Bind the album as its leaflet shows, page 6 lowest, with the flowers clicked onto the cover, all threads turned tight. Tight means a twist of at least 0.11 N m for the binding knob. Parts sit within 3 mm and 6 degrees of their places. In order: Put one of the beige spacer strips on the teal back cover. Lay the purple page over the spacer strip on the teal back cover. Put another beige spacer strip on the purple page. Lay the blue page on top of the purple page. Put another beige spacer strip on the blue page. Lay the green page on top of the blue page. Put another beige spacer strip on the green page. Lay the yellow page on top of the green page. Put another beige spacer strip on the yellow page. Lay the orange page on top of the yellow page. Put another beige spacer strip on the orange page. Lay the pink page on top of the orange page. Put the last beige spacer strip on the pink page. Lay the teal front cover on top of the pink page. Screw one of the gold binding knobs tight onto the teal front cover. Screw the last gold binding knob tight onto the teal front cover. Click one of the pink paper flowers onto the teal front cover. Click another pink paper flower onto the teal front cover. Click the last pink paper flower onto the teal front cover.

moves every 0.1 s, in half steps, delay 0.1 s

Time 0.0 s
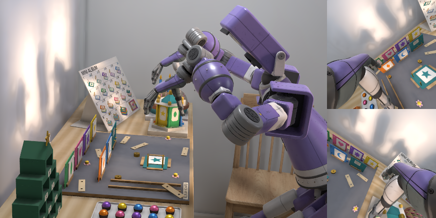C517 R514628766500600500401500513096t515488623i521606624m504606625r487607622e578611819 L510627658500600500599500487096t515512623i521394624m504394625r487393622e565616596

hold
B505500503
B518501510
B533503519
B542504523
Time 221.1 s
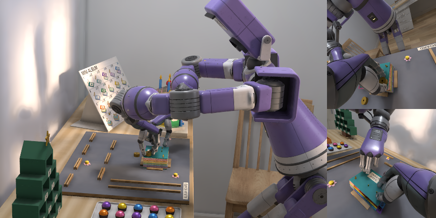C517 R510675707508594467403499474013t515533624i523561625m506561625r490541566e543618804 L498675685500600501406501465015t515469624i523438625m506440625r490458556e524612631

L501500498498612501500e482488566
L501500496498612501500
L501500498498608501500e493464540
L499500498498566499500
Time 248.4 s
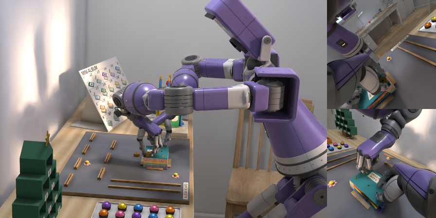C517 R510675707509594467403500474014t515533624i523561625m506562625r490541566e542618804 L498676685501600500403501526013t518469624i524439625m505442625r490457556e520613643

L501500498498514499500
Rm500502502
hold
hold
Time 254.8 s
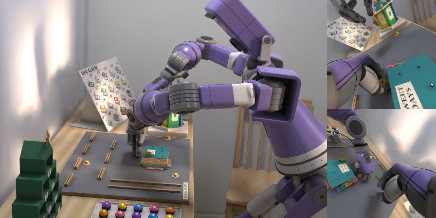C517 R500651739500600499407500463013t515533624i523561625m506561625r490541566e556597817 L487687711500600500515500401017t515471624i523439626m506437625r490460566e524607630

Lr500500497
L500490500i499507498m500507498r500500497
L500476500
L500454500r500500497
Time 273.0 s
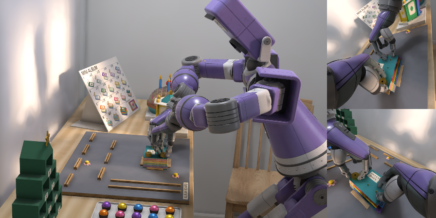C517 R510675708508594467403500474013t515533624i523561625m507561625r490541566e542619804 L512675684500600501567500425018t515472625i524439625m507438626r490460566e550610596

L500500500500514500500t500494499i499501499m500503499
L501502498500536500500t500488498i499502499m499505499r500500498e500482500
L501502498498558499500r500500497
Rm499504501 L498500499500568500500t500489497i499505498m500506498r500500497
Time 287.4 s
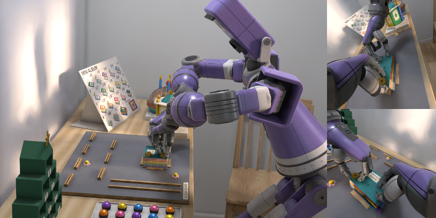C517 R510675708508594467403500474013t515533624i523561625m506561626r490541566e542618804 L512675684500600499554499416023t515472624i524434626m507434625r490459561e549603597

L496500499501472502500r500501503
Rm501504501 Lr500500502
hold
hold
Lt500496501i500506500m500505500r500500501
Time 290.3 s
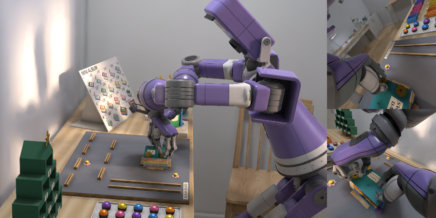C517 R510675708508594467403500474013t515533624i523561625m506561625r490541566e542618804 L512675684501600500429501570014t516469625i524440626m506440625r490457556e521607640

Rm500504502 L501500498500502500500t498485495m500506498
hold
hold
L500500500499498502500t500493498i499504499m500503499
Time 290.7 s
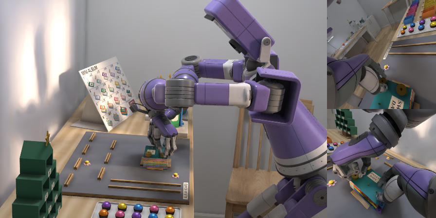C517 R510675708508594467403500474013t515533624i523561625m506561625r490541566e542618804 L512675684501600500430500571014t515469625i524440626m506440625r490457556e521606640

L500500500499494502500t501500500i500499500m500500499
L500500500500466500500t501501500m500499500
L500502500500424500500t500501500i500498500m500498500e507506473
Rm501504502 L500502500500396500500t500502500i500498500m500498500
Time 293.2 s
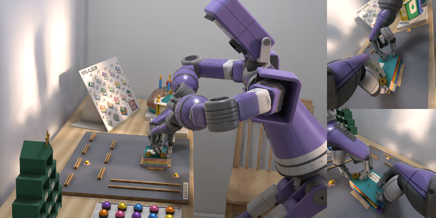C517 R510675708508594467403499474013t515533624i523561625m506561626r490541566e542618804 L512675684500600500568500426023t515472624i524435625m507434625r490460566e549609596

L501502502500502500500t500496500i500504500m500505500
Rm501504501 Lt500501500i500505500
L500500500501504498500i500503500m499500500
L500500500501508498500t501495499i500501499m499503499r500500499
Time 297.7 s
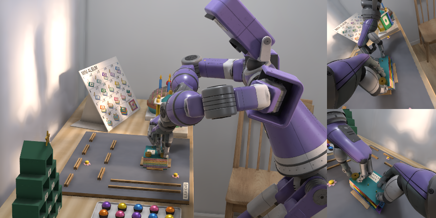C517 R510675708508594467403500474014t515533624i523561625m507562625r490541566e542618804 L512676684501600499537499407022t515472624i524435625m506435625r490458560e548601598

Rm500503502 L496498501501446502500
Rm500503502 L496498501501470502500r500501502e503524497
Lr500501503
hold
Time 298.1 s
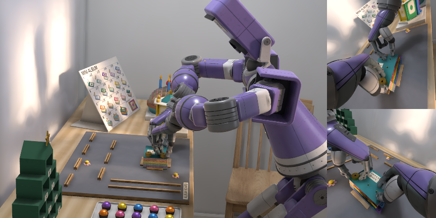C517 R510675708508594467403500474014t515533624i523561625m506562625r490541566e542618804 L512676685500600500568500426022t515472624i524435625m506435625r490459562e549609596

Lr500500501
Lt500501500i500504500m500505500r500500502
L498500499
L499500498500502500500i500504500m500505500r500500501
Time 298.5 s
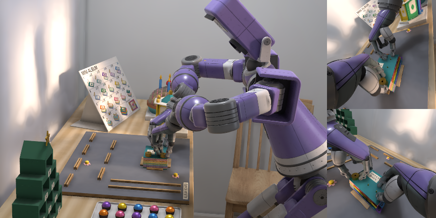C517 R510675708508594467403500474014t515533624i523561625m506562625r490541566e542618804 L512676684500600500568500426021t515473624i524437625m506437625r490460566e549610596

L501500498500504500500i500504500m500501500
L500500500501506498500t500499500i500499500
L500500500501508498500t501489498i499504499m500505498r500500499
L500502500500520500500t502479494i498509497m499510496r500500497
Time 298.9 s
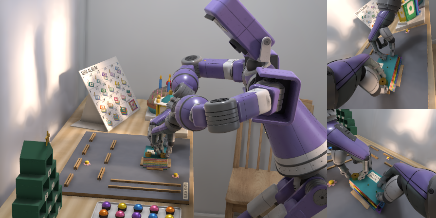C517 R510675708508594467403500474014t515533624i523561625m506562625r490541566e542618804 L512675684501600500565500424019t515473624i524438625m506438626r490460566e550609596

L501502498498544499500t503473490i498513495m499514493e498480501
L501502498498564499500t502474490r500500497
L500500500500572500500i498514495m500515493r500500497
L500500500502572501500r500500497
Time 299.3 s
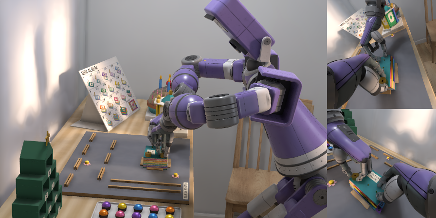C517 R510675708508594467403500474014t515533624i523561625m506562625r490541566e542618804 L512676684501600499535499406014t516469624i524439625m506440625r490460563e549606597

L500500500502566501500t501475490r500500497
L502498501502542501500
L502500501500514500500r500499497
Rm499503502
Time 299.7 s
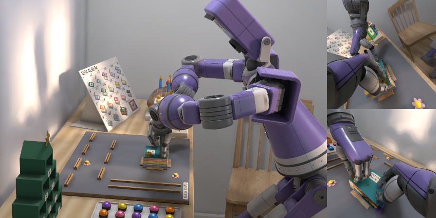C517 R510675708508594467403500474013t515533624i523561625m506561625r490541566e542618804 L512676684500600501498501400014t516469624i524440625m507439625r490460559e546608599

hold
L500500500500510500500t501474490r500499499
L500500500500546500500
L500500500500570500500
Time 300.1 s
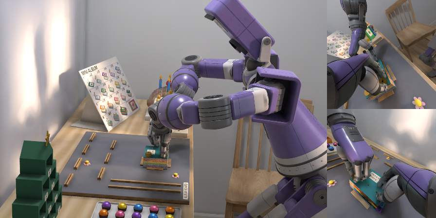C517 R510675707508594467403499474014t515533624i523561625m506561625r490541566e542618804 L512676684500600500490500400014t516469624i524440625m507439625r490458557e545608600

Rm500503501 L500500500501550498500r500499499
hold
Rm501503501
Rm501503502
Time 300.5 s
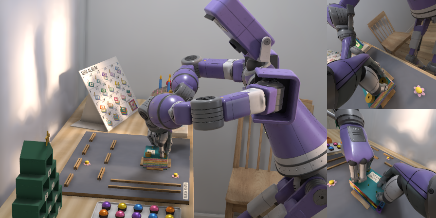C517 R510675707508594467403500474014t515533624i523561625m506562625r490541566e542618804 L512676684501600500462501408014t516469624i524440625m507440625r490457556e540611605

L500500500500508500500
L500500500500532500500
L500500500500550500500e470500533
L500500500500536500500
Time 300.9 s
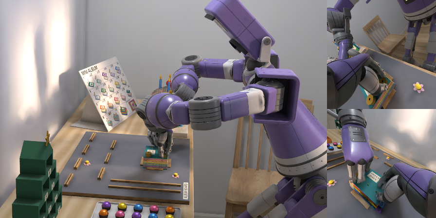C517 R510675708508594467403500474013t515533624i523561625m507561625r490541566e542618804 L512676684501600500448501414014t517470624i523440625m507440625r490457556e538612607

L501500498500514500500
Lt496473489i498513495m498513494
hold
Rm499503501 L501500498498506499500
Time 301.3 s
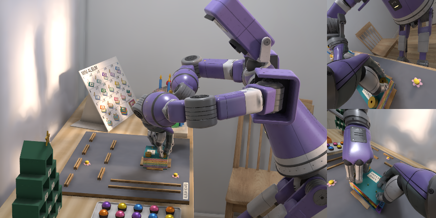C517 R510675708508594467403500474013t515533624i523561625m507561625r490541566e542618804 L512676684501600500439501421014t518469624i523440625m506441625r490457556e536611610

L500500500500530500500
L500500500500546500500t496474490
Rm500503502 L500500500500534500500
hold
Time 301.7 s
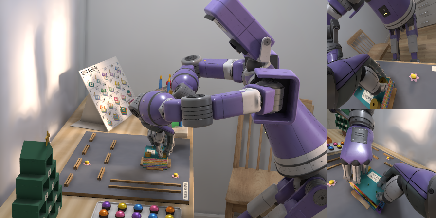C517 R510675708508594467403500474014t515533624i523561625m506562625r490541566e542618804 L512676684501600500423501436013t518469624i523440625m505441625r490457556e533612613

hold
L500500500500512500500
L500500500500520500500t494474490
L500500500500514500500
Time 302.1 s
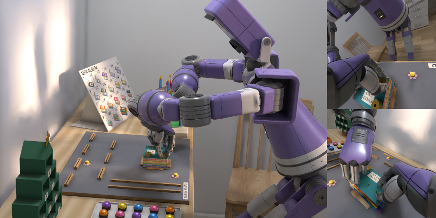C517 R510675708508594467403500474014t515533624i523561625m506561625r490541566e542618804 L512676684501600500419501441013t518469624i523440625m505441625r490457556e532612615

hold
hold
L500500500500512500500t492474489m501512494
L500500500500520500500e489492518
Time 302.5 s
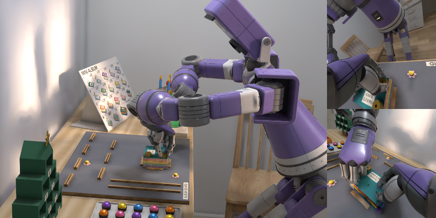C517 R510675708508594467403500474014t515533624i523561625m506561625r490541566e542618804 L512676684501600500417501445013t518469624i523440625m505441625r490457556e531613616

L500500500500516500500
hold
hold
Rt500496500i500504500m500507501 Lt495480493i499510497m500509496
Rt500495500i500505500m500509501 Lt497493498i500503499m500503499
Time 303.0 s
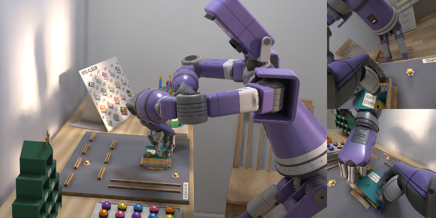C517 R510675708508594467403500474013t515533624i523561625m506561625r490541566e542618804 L512676684500600500412501452014t518470624i523440625m506441625r490457556e530612619

Lt500501500i500499500m500499500
Rm500509502 Lt499501500
Lt499502500i499498500m500498500
Rm500507503 Lt499502500i500497500m500498500
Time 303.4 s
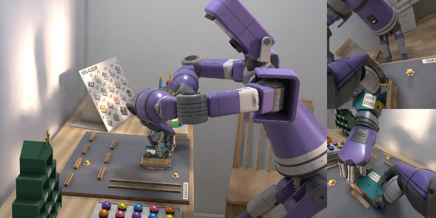C517 R510675708509594467403500474023t515528624i523566625m506565624r490541566e542618804 L512676684501600500412501453018t519472624i524438625m506439625r490457556e530612619

Lt498505500i500494500m500493500r500501502
Lt497506500i500493500m500490500r500501505
Rm501507503 Lt497504500m500493500r500502506
Lt498501500i500497500r500502506
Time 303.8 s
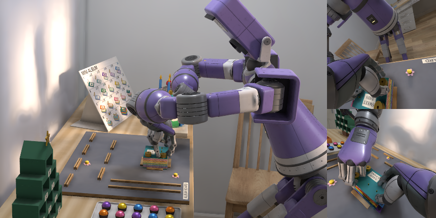C517 R510675708509594467403500474023t515528624i523566625m506566625r490541566e542618804 L512676684501600500412501453031t517477624i523432625m506431625r490458559e529612619

Lr500501505
Lt499499500
L500498500r500500502
Rm500506503 L500488500
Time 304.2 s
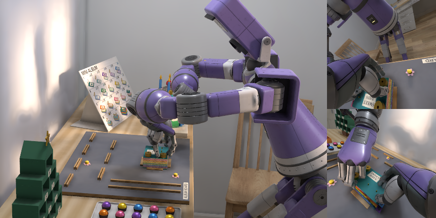C517 R510675708508594467403500474023t515528624i523566625m507566625r490541566e542618804 L512676684501600500412501453032t515477624i523430625m506430625r490460565e529612619

L499474498500498500500
R500500500 L492460492500488500500
R500496500 L484454483500476500500
R501486498 L472462472500462500500
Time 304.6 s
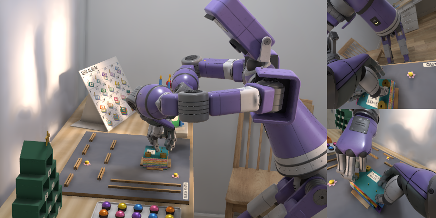C517 R510675708509594467403500474024t515528624i523566625m507568626r490541566e542618804 L511669683500600500415500447032t515477624i523430625m506430625r490460566e530610617

R502474494 L465472461500448500500e530484458
R508468471505496504500m500497499 L460476456500440500500e538486452
R517470445513490506500m500495498 L461476454500438500500e539488455
R529476415519486507500m500495498 L459476454500438500500
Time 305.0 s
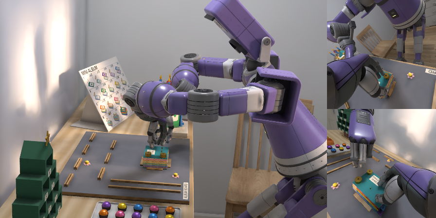C517 R511670704508595470404499472025t515528624i523566625m507570627r490541566e540615802 L504663675500600500441500419032t515477624i523430625m506430625r490460566e537606608

R535484395523482508500 L459478454500436500500
R539488386525480509500e442470356 L459476454499436502500
R539490386524480511500e457466352 L459476454499438502500
R536508400522482510500e475482363 L460476456500440500500
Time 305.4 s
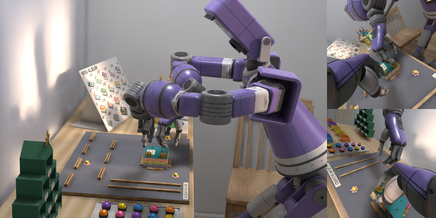C517 R519666682505599487409499460023t515528624i523566625m507566626r490541566e528610777 L494657665500600500485500401032t515477624i523430625m506430625r490460566e545605600

R529526417519486507500e488500383 L462476457500440500500
R519544447511490505500e497520427 L465480461500446500500e528490481
R510554472505494504500e501528459 L468480466499452502500e523486485
R505552491 L472484472499458502500e520486489
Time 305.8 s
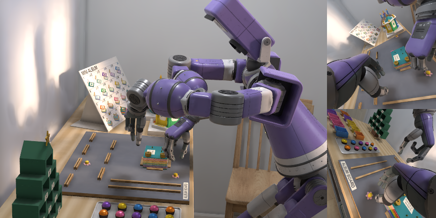C517 R524673668500600499413500451023t515528624i523566625m507566626r490541566e524609753 L487652656500600500527500404032t515477624i523430625m506430625r490460566e552603595

R502544499 L478490473500464500500e513496491
R500522500 L482488481500472500500e510496494
L485492486500480500500
L492496492500488500500
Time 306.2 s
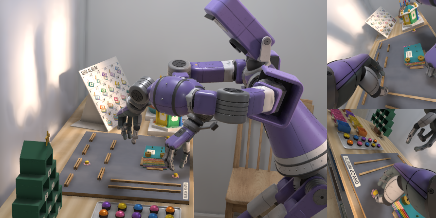C517 R524681667500600500413500451023t515528624i523566625m507566626r490541566e525614750 L482650651500600500550500413032t515477624i523430625m506430625r490460566e555601593

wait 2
R500500500
R500502500
R500510500e502518501
R500520500502500501500e502528501
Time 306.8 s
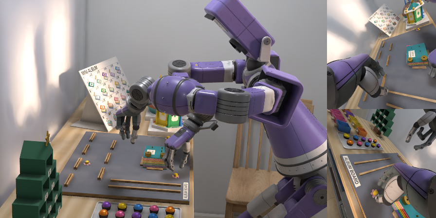C517 R524681667500600500413500451023t515528624i523566625m507566626r490541566e524614751 L481650650500600500553500415032t515477624i523430625m506430625r490460566e556601592

R499524502e503534505 L500500500
R500524500e503532503
R498518499
R500514500
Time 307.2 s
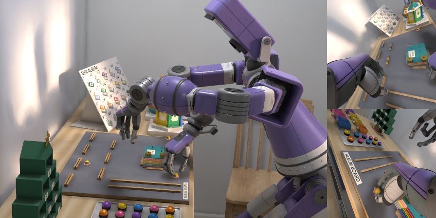C517 R524685667500600500413500451023t515528624i523566625m507566626r490541566e525621751 L481649650500600500553500415032t515477624i523430625m506430625r490460566e556601592

R500506500
hold
hold
Rt500501501i500498500m500496500
Rt500503501i500495500m500494500
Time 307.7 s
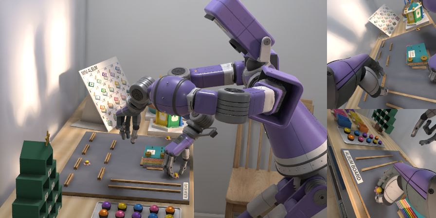C517 R524687667500600500413500451023t515528624i523566625m507566626r490541566e525622751 L481649650500600500553500415032t515477624i523430625m506430625r490460566e556601592

Rt500504500m500494499
Rt500505500i500495500m500494500
Rt500505500i500495500m500494500
Rt500505500i500495500m500495500
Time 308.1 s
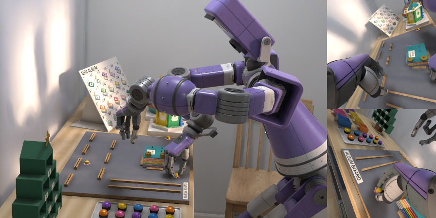C517 R524687667500600500413500451014t515531624i523561625m507560625r490541566e525622751 L481650650500600500553500415032t515477624i523430625m506430625r490460566e556601592

Rt500505500i500495500m500494500
Rt500504499i500499500m499498499
R500502500t500508497i499497498m499496497r500500498
Rt501512496i499496498m499495497r500500497
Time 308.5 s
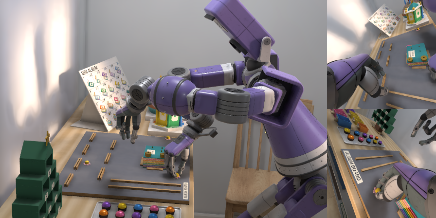C517 R524687667500600500413500451008t515533625i524558626m507556627r490541566e525622751 L481650650500600500553500415032t515477624i523430625m506430625r490460566e556601592

R500498500i499495498m500496498r500500497
R500482500t502508498i499494498m500497499r500500497
R499462502t502505499m500499500r500500497
R499436504500502500500r500500497
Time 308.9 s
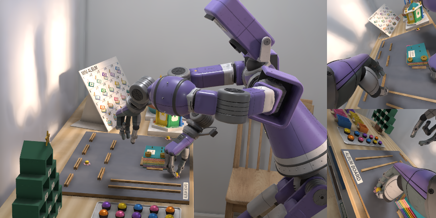C517 R524685667500600500413500451004t514537624i524559626m506552624r490541563e525621751 L481650650500600500553500415032t515477624i523430625m506430625r490460566e556601592

R492418512500506500500r500500497e494450513
R476422543500518500500e496448536
R457438575500532500500e499460564
R445466597501540498500t503506498r500501499e504478576
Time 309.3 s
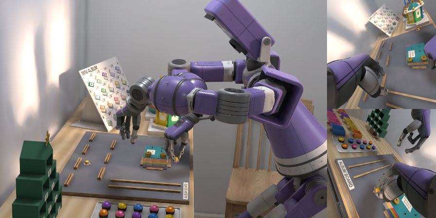C517 R522670671500600500410500456004t514536624i524559626m506551624r490541559e524612755 L481649650500600500553500415032t515477624i523430625m506430625r490460566e556601592

R443492603501542498500t503507498i499493498r500501499e509492575
R444500599500542500500r500501498e512498570
R451504590500538500500r500501498e514504562
R459508576500530500500t502508497m500499499e514506547
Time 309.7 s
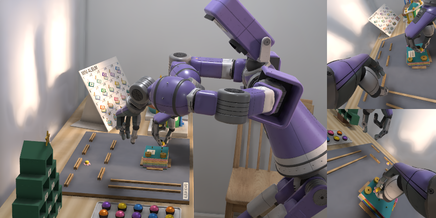C517 R509666693500600500401500486004t515536624i524559626m506551624r490542558e526609772 L481650650500600500553500415032t515477624i523430625m506430625r490460566e556601592

R467516561502526501500t502507498r500501499e511506536
R479526538502516501500t502503499i498494498m500501500
R489532516t502502500i498495498m500502501r500500502
R497522503500502500500t503503499i498494498m500501501r500499503
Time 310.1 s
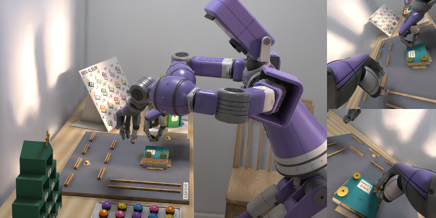C517 R502669706500600500400500504004t515536624i524559626m506551623r490543556e528611780 L481649650500600500553500415032t515477624i523430625m506430625r490460566e556601592

R500508500t502504499i499495498
Ri499496499r500499502
Rm500501500
hold
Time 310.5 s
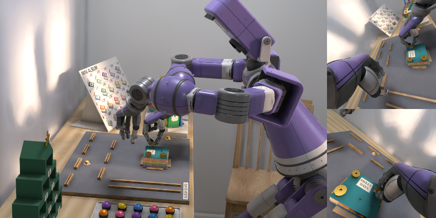C517 R502672706500600500400500505006t516534624i524558625m506552624r490542559e529613780 L481650650500600500553500415032t515477624i523430625m506430625r490460566e556601592

R498502501502500501500
R497504503
R498506501502502501500
R500508500
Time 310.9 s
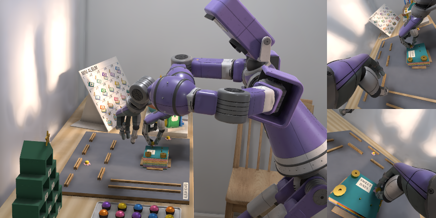C517 R502673706500600500400500505006t516535624i523559626m506553624r490541560e529613780 L481650650500600500553500415032t515477624i523430625m506430625r490460566e556601592

R500508500
R500508500
R500508500
R500508500
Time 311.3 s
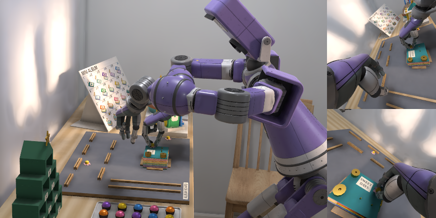C517 R502674707500600501400500506006t516535624i523559626m506553624r490541560e528614780 L481650650500600500553500415032t515477624i523430625m506430625r490460566e556601592

hold
hold
hold
R500504500498498501500
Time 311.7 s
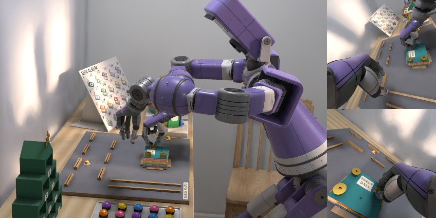C517 R502675707500600501400500506006t516535624i523559626m506553624r490541560e528615780 L481650650500600500553500415032t515477624i523430625m506430625r490460566e556601592

R500510500498496501500
R500512500498496501500
R500514500t501505499i500495498m500499500
R502516501t501506498
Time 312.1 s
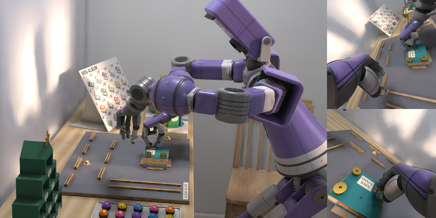C517 R501676706498600499400498504006t515535624i523558626m506553624r490541560e529616781 L481649650500600500553500415032t515477624i523430625m506430625r490460566e556601592

R502516501t501508498i499495498m500499500r500501499
Rr500501498
R502516501t501510497m500498499
R502510501t501511497r500501498
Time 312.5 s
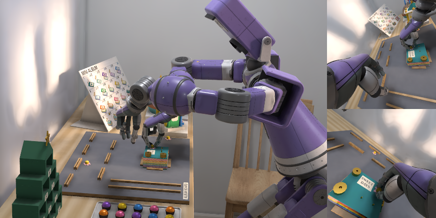C517 R501676706498600499400498504005t515535624i523558625m506552624r490542558e529616781 L481649650500600500553500415032t515477624i523430625m506430625r490460566e556601592

R502502501
R500498500t501510497r500501498
R499494502e499488498
R500494500t501506498m500499500
